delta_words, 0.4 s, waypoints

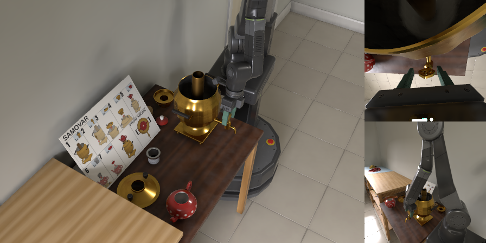R 190 1268 1211, -10 98 -16, 52 19 83, 59. Camera 1429, 0 73 69, 100 0 0

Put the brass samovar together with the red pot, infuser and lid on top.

R left 21 up 63 near 21 tipaway 0
